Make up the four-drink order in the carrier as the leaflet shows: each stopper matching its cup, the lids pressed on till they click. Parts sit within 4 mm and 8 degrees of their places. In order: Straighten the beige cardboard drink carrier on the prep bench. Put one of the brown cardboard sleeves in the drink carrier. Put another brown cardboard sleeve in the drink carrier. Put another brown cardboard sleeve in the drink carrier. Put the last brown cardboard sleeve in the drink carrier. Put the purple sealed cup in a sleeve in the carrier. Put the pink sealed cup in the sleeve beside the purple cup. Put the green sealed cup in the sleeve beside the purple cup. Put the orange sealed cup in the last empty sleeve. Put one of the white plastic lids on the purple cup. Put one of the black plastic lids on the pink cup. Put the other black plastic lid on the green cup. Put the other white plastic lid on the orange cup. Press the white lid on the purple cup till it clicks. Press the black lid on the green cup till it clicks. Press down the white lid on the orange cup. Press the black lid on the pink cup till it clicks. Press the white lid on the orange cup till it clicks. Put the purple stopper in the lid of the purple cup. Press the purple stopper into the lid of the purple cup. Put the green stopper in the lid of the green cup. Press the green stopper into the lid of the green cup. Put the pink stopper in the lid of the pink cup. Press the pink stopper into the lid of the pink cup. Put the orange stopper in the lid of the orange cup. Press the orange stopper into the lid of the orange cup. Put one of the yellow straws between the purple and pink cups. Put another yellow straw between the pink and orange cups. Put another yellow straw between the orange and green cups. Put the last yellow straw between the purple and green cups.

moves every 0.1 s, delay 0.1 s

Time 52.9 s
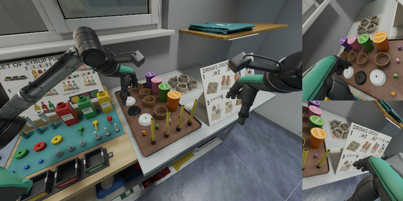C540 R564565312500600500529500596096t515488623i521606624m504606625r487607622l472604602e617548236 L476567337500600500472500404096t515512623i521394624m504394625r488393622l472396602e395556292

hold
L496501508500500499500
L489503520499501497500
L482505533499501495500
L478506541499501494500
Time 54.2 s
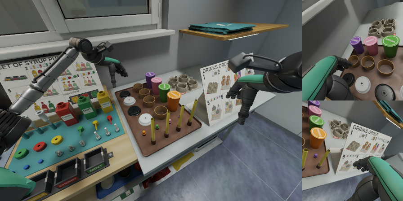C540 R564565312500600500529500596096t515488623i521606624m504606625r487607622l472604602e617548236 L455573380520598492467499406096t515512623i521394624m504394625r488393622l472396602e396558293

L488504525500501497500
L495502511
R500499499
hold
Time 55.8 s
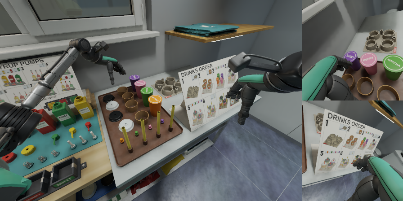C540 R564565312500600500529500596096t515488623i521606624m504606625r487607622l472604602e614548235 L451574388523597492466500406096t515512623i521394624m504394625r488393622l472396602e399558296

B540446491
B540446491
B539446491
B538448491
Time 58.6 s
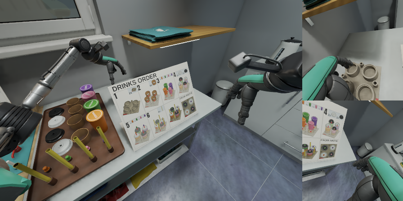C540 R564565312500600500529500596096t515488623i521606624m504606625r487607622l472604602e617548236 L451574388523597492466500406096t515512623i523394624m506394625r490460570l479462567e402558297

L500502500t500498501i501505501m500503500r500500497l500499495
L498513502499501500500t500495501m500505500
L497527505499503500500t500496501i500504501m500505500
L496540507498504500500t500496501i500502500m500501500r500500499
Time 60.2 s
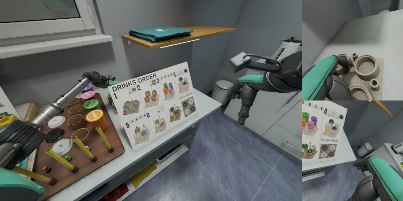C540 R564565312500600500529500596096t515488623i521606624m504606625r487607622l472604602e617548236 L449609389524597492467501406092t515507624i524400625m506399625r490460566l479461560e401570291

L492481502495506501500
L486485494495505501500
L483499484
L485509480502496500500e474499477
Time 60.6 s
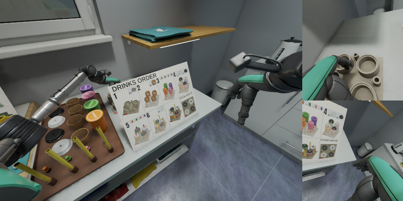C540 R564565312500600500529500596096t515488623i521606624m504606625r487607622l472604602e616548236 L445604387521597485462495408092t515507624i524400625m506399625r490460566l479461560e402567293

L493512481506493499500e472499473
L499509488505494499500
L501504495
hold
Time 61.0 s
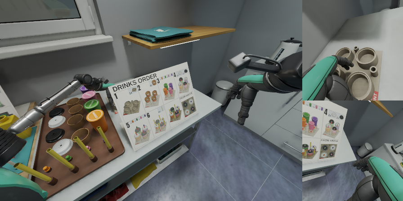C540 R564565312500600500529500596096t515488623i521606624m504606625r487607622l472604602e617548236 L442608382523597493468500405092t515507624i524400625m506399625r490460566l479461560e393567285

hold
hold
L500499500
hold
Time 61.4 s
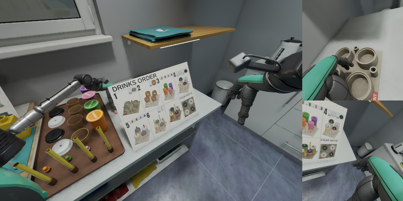C540 R564565312500600500529500596096t515488623i521606624m504606625r487607622l472604602e617548236 L442608382523597492468500405092t515507624i524400625m506399625r490460566l479461560e392567284

hold
L501512500
L501524500
L501527499
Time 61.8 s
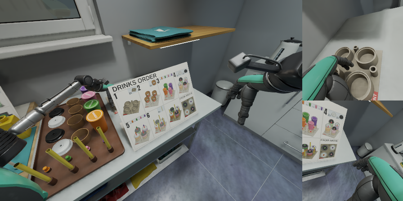C540 R564565312500600500529500596096t515488623i521606624m504606625r487607622l472604602e617548236 L443611382523597492468500405092t515507624i524400625m506399625r490460566l479461560e392568284

L500519500
L500510500
hold
hold
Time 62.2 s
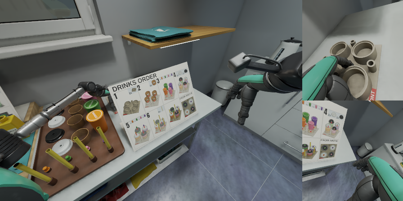C540 R564565312500600500529500596096t515488623i521606624m504606625r487607622l472604602e617548236 L443618382523597492468500405092t515507624i524400625m506399625r490460566l479461560e394570284

hold
Lt500493500i500506500m500506500
Lt500487500i500511500m500511500
Lt500487500i500511500m500512500
Lt499496500i500501500m500502500
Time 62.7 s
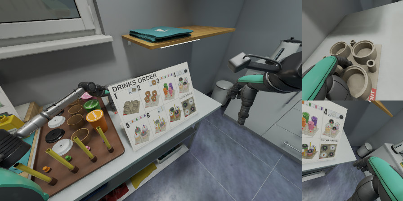C540 R564565312500600500529500596096t515488623i521606624m504606625r487607622l472604602e617548236 L443618382523597492468500405075t516498624i524408626m506408625r490460566l479461560e394571284

Lt500493501i500502500m500502500r500500499l500500499
Lt500484500i499507500m500506499r500500497l500500497
Lt501477499i499512500m500511499l501500497
Lt501479499r500500497
L500498500t501478498i499513500m500512499r500500497l501499497
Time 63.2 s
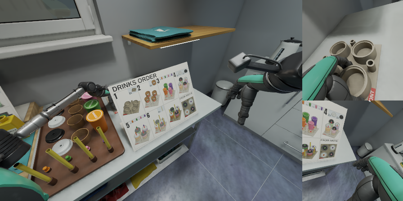C540 R564565312500600500529500596096t515488623i521606624m504606625r487607622l472604602e617548236 L443618382523597492468500405070t515494625i524409625m506409625r490460564l479461558e394571284

L500495500
L500491500r500500497l500500498
L500488499r500499497l500500498
L500490499
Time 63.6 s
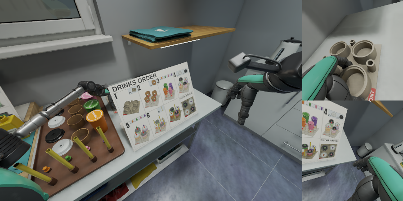C540 R564565312500600500529500596096t515488623i521606624m504606625r487607622l472604602e617548236 L443616382523597492468500405070t515495624i524410625m506410625r490460560l479460555e394570284

L500494500r500499498l500499498
hold
hold
Lt502477498r500499499l500499499
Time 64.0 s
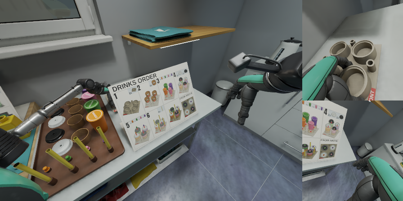C540 R564565312500600500529500596096t515488623i521606624m504606625r487607622l472604602e617548236 L443614382523597492468500405070t515495624i524410625m506410625r490459558l478459552e393569284

L497502498
L493506495501500500500
L492508495t501478498r499499499l500500499
L494507496501500500500
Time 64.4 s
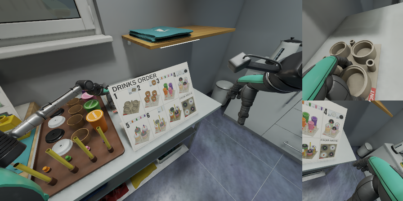C540 R564565312500600500529500596096t515488623i521606624m504606625r487607622l472604602e617548236 L441616381523597493468501405069t516494624i524410625m506410625r490458557l478458552e392569283

L498506498
L500506499
L500504500
hold
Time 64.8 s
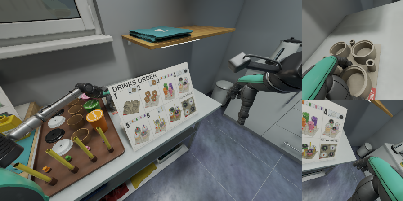C540 R564565312500600500529500596096t515488623i521606624m504606625r487607622l472604602e617548236 L440618380524597493468501405069t516495624i524410625m506410625r490458556l478458551e391570281

L500501500
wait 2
Lt500489500i499506500m500506500
Lt500499500i500500501m500500501
Lt500501500i500499500m500499500
Lt500501500i500498500m500498500
Lt500502500i500498500m500498500
Lt500502500i500497500m500497500
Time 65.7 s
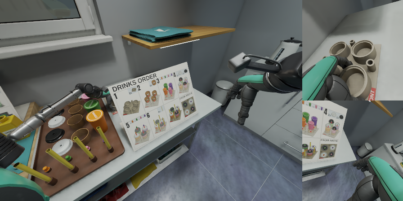C540 R564565312500600500529500596096t515488623i521606624m504606625r487607622l472604602e617548236 L440618380523597493468501405074t516497624i524408625m506408625r490458556l478458551e391570282

Lt500509500i500493500m500492500r500500503l501501503
Lt499508500r500501504
Lm500496500r501503505l501502506
Lr500501507
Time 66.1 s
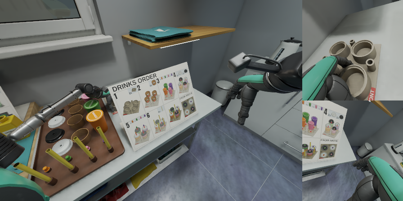C540 R564565312500600500529500596096t515488623i521606624m504606625r487607622l472604602e617548236 L440618380523597493468501405090t516505624i524401625m506401626r490459559l478460554e391570282

Lr500500507l500500503
L499499499r500499507l500500502
L499498499r500500503l500500502
Lr500501500
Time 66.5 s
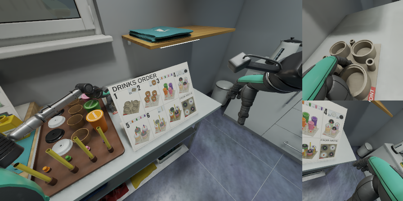C540 R564565312500600500529500596096t515488623i521606624m504606625r487607622l472604602e617548236 L440618380523597493468501405091t515506624i524400625m506400625r490459568l478461558e391570281

L500497500r500500498
L500494500
L500487500
L500481500
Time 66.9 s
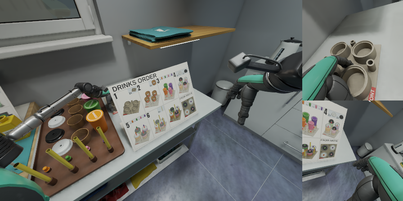C540 R564565312500600500529500596096t515488623i521606624m504606625r487607622l472604602e617548236 L440617380523597493468501405091t515506624i524400625m506400626r490460566l478461559e391569281

L500476500
L500474500
L501478499
L500488500
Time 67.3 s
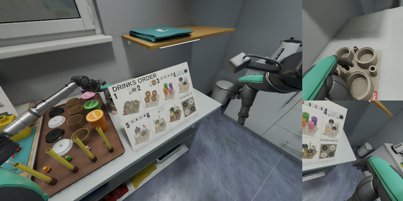C540 R564565312500600500529500596096t515488623i521606624m504606625r487607622l472604602e617548236 L440607380523597494468501405091t515506624i524400625m506400626r490460566l478461559e390567282

hold
L500500500
hold
L496492500t500499500i500502500m500501500
L488479500
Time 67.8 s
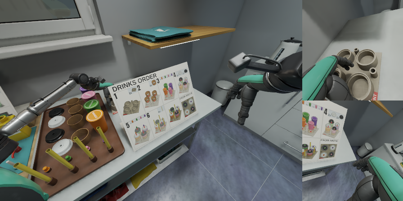C540 R564565312500600500529500596096t515488623i521606624m504606625r487607622l472604602e617548236 L440606380523597493468501405091t515506624i524400625m506400626r490460566l478461559e390566282

L480465500500499501500i500501500
L474457500
L466460501500497503500
L457471501501495504500
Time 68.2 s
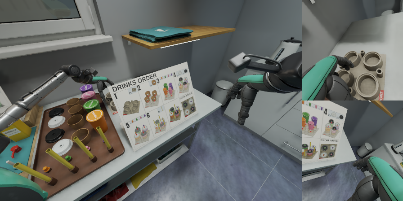C540 R564565312500600500529500596096t515488623i521606624m504606625r487607622l472604602e617548236 L433594380523597494469501405088t515505624i524402625m506401625r490460566l478461559e387561282

L450483501501493505500
L446491501500491506500e489484490
L445495502500490507500e491486491
L445498502501490508500e492487492
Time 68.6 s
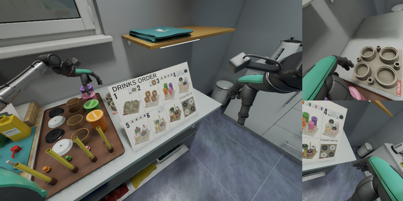C540 R564565312500600500529500596096t515488623i521606624m504606625r487607622l472604602e617548236 L413585381517599496478500402088t515505624i524402625m506401625r490460566l478461559e383555279

L446500502501490508500
L446501501501491507500
L446505501500492506500
L446510502500492506500
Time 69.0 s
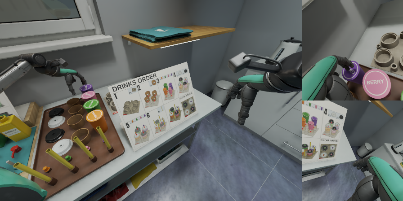C540 R564565312500600500529500596096t515488623i521606624m504606625r487607622l472604602e617548236 L390585383507600499492500400088t515505624i524402625m506401625r490460566l478461559e380550276

L454521502500494505500
L467536501
L479546501500499501500
L487545501
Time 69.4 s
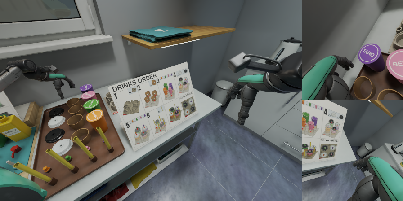C540 R564565312500600500529500596096t515488623i521606624m504606625r487607622l472604602e617548236 L371593384501600500500500400088t515505624i524402625m506401625r490460566l478461559e381552277

L493532500
L498515499
L500503500
hold
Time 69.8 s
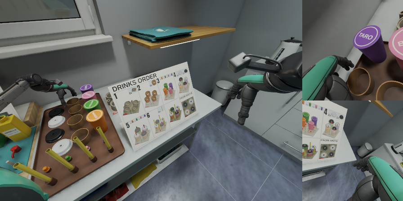C540 R564565312500600500529500596096t515488623i521606624m504606625r487607622l472604602e617548236 L368607384501600500500500400088t515505624i524402625m506401625r490460566l478461559e383557278

hold
L501502504
L502506507
L503511506
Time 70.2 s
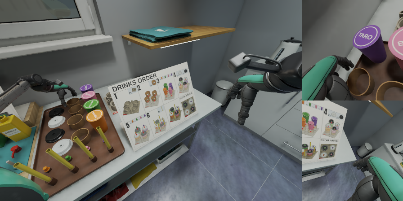C540 R564565312500600500529500596096t515488623i521606624m504606625r487607622l472604602e617548236 L368607385500600500500500400088t515505624i524402625m506401625r490460566l478461559e384557279

L501514502
L500514500
L500512500
L500507500
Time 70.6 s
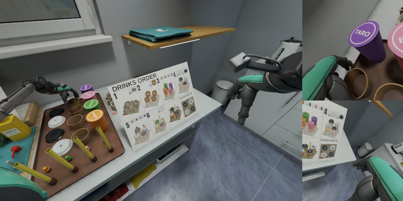C540 R564565312500600500529500596096t515488623i521606624m504606625r487607622l472604602e617548236 L368612386501600500500500400088t515505624i524402625m506401625r490460566l478461559e386560281

L500503500
hold
hold
Lt500496500i500503500m500502500
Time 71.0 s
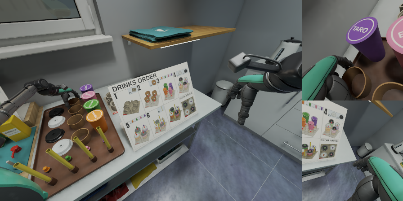C540 R564565312500600500529500596096t515488623i521606624m504606625r487607622l472604602e617548236 L368614386500600500500500400088t515505624i524402625m506401625r490460566l478461559e386560281

Lt500490500i500508500m500508500
Lt500488500i500512500m500512500
Lt499494500i500504500
Lt499496500i500504500
Lt500496500i500501500m500499500r500500499
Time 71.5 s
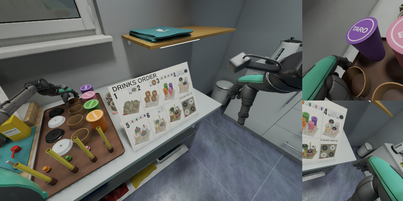C540 R564565312500600500529500596096t515488623i521606624m504606625r487607622l472604602e617548236 L368614386500600500500500400068t515495624i524412625m506412626r490460566l478461559e386560281

L500497500r500500498l501500499
L501483500t501495500i500501500m500501500r500500497l501500498
L502466500i500502500r500500497
L503452500i499503500l500500498
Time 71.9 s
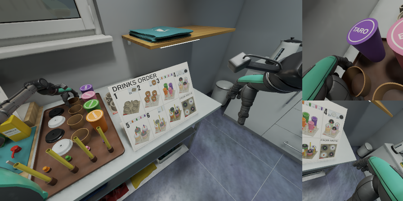C540 R564565312500600500529500596096t515488623i521606624m504606625r487607622l472604602e617548236 L369612386500600500500500400067t515493624i524411625m506411626r490460564l479461558e386560280

L506445500
L508443500
L512446500500500500500
L526459502
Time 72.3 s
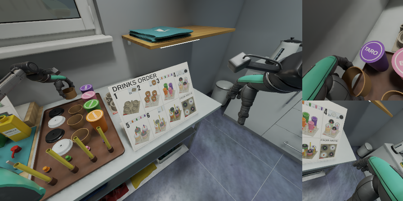C540 R564565312500600500529500596096t515488623i521606624m504606625r487607622l472604602e617548236 L371591386500600500500500400066t515493624i523412625m506412626r490460563l479461556e384553280

L543475505e501495503
L554489508
L556494510
L556497513
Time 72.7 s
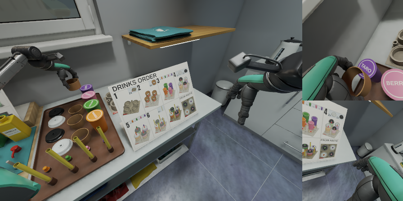C540 R564565312500600500529500596096t515488623i521606624m504606625r487607622l472604602e617548236 L386579388500600500501500400066t515493624i523412625m506412626r490460563l479461556e384551282

L555499516500499500500
L554502518
L553506520
L550514522
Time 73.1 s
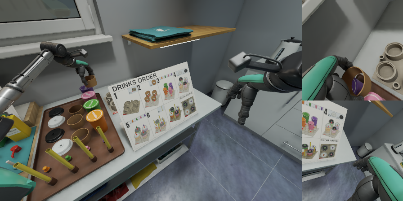C540 R564565312500600500529500596096t515488623i521606624m504606625r487607622l472604602e617548236 L408578393500600500502500400066t515493624i523412625m506412626r490460563l479461556e392555290

L547521523
L545526524500499499500
L543527526
L542527527500500500500
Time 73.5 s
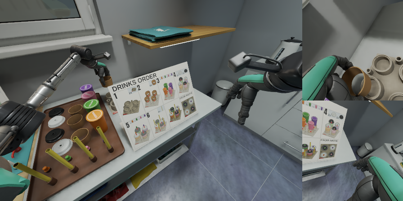C540 R564565312500600500529500596096t515488623i521606624m504606625r487607622l472604602e617548236 L428586403500600500502500400065t515493624i523412625m506412626r490460563l479461556e405559299

L541528528
L534528525
L525526519
L512517510
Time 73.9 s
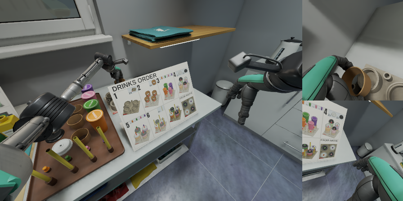C540 R564565312500600500529500596096t515488623i521606624m504606625r487607622l472604602e616548236 L445597413500600500502500400065t515493624i523412625m506412626r490460563l479461556e424558308

L504507503500499500500
hold
L499499500
hold
